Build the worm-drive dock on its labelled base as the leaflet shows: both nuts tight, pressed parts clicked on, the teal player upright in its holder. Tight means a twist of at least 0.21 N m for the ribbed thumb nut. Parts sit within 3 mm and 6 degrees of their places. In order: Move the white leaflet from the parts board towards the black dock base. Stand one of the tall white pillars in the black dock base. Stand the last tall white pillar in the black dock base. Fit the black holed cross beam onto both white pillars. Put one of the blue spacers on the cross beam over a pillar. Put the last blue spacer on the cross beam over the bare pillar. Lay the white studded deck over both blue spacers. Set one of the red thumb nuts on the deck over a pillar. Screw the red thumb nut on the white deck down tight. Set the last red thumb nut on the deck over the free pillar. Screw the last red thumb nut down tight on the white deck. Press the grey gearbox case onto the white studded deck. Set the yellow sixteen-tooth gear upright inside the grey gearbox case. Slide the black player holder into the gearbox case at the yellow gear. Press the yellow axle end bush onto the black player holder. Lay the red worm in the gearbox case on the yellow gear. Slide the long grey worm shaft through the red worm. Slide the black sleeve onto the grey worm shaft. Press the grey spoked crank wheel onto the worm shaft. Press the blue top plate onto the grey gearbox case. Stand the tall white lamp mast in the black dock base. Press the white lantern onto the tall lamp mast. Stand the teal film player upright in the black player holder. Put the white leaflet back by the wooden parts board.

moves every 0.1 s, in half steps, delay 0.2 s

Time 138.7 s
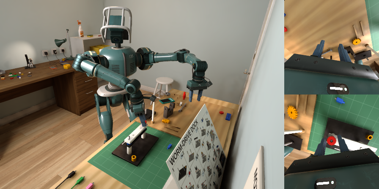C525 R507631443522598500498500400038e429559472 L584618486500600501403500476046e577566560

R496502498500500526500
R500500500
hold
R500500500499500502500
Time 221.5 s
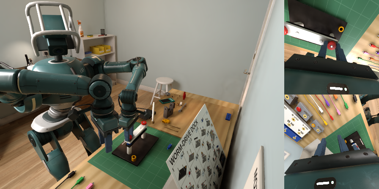C525 R471601364500600499444501583038e396542360 L488632413500600500450500413027e497565486

L500500500500608500500
L500498500500610500500e502504501
L500498500500610500500
L500498500500608500500
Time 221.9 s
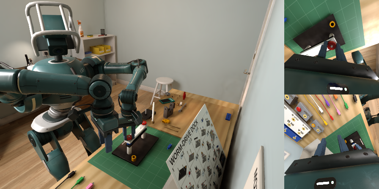C525 R471601364500600499444501583038e396542360 L488632413500600500401500489027e498568486

L500498500500608500500
L500498500500610500500
L500498500500610500500
L500498500501610498500
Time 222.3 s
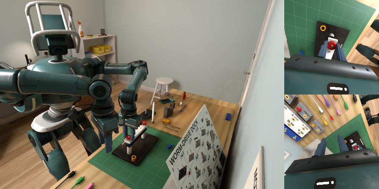C525 R471601364500600499444501583038e396542360 L488633413500600500418500557027e498570486

L500498500501610498500
L500498500502610501500
L500498500502608501500e499502497
L500498500500608500500
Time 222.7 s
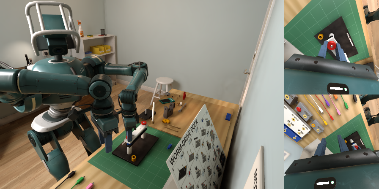C525 R471601364500600499444501583038e396542360 L488633413500600500498500600027e499573487

L500498500501610498500
L500498500501610498500
L500498500503610499500
L500498500503602499511
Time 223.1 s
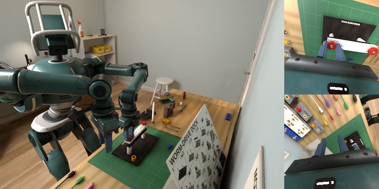C525 R471601364500600499444501583038e396542360 L488633413500600500572500569027e499574487

L500498500501564498500
hold
hold
hold
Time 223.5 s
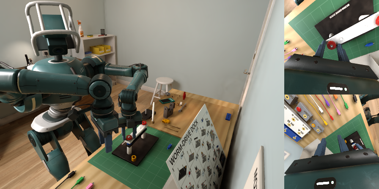C525 R471601364500600499444501583038e396542360 L488632413501600500596500527038e499575487

hold
L500500500500458500500
L500500500500416500500e498488499
L500500500500404500500
L500500500500402500500
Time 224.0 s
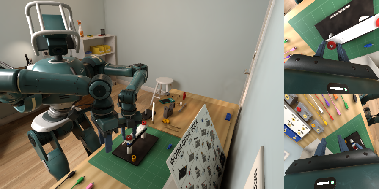C525 R471601364500600499444501583038e396542360 L488632413501600500592499539038e499574486

L500500500500402500500
L500500500498402499500
L500500500498402499500
L500500500499408502500
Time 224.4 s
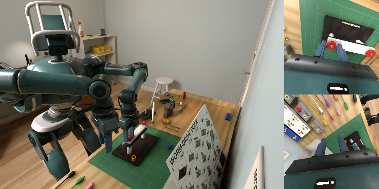C525 R471601364500600499444501583038e396542360 L488632413501600501542499591038e499572486

L500500500499442502500
L500500500500480500500
hold
L500500500500500500483
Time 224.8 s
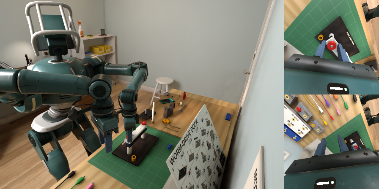C525 R471601364500600499444501583038e396542360 L488632412500600500481500598038e499572486

hold
hold
L500500500
L500500500500508500500
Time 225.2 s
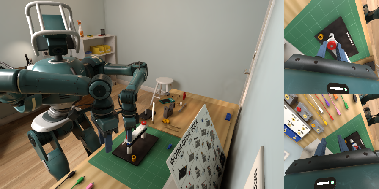C525 R471601364500600499444501583038e396542360 L488632413500600500479500598027e499572486

L500500500500544500492
L500500500500582500500
L500500500500598500500
L500500500500602500500e500500500
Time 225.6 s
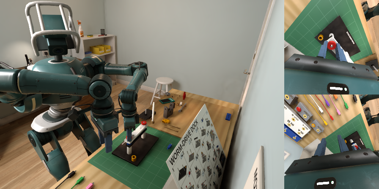C525 R471601364500600499444501583038e396542360 L488632413500600500502500600026e499573486

L500500500500602500500
L500500500500600500500
L500500500500578500500
L500500500501554498500
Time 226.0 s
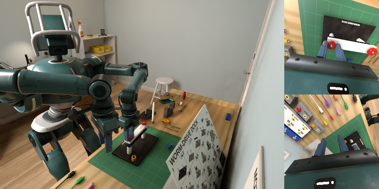C525 R471601364500600499444501583038e396542360 L488632413500600500562500579027e499573487

L499500502501540498500
L499500502502534501500
L500500500502530501500
L500500500500526500500
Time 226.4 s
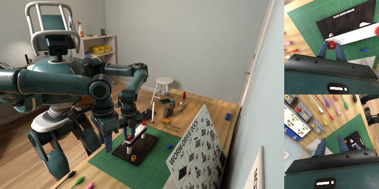C525 R471601364500600499444501583038e396542360 L488632413501600500591499541026e499574486

L500500500500518500500
hold
hold
L500500500500504500511
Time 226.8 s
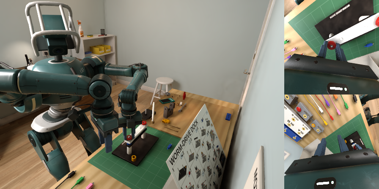C525 R471601364500600499444501583038e396542360 L488632413500600500596500529027e499574486

hold
hold
hold
hold
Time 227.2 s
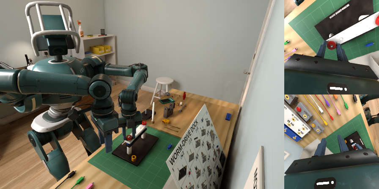C525 R471601364500600499444501583038e396542360 L488632413500600500596500527037e499574486

hold
L500478500
L499456502500496500513
L505440509500480500500
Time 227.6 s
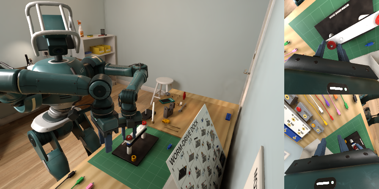C525 R471601364500600499444501583038e396542360 L488632413500600500596500527037e499574486

L514432519500462500500
L530432543500444500500
L544440566500434500500
L556454583500434500500e516470585
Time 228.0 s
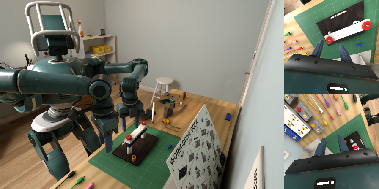C525 R471601364500600499444501583038e396542360 L490618416500600500589500546050e499568489

L562466589500440500500
L562476594500446500500
L564484595500450500500
L564492595500454500500
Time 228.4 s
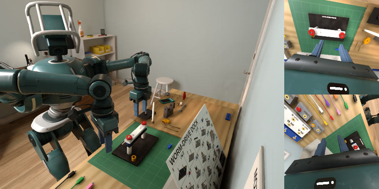C525 R471601364500600499444501583038e396542360 L504608437501600499553500585050e503562511

L564498595500456500500
L564504595500454500500
L564510595500454500500e488506575
L564518595502456501500
